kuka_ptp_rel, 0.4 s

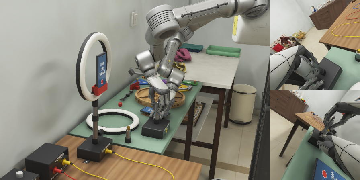R joints 56 16 -97 81 -150 18 -147, 405 150 792, 4 17 -99, 23 96 17, 40, tips 30 105 101, 29 155 104, 5 166 110, -19 156 105. L joints 65 52 -100 112 92 -85 -136, 426 283 897, 0 1 -100, 87 -49 -1, 9, tips 17 -39 134, 24 -66 135, 5 -63 135, -11 -60 131. Torso joints 892. Base. Camera 173 1708 1490, 23 -91 -33, -97 -26 4

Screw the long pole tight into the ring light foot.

R: GRIP(24.2)
L: PTP_REL {A1 0.78, A2 -1.01, A3 -2.53, A4 2.74, A5 -5.74, A6 -2.13, A7 -5.65}
L: GRIP(0.0)
L: SET_thumb({thumb_x -0.9, thumb_y 0.4, thumb_z -0.2})
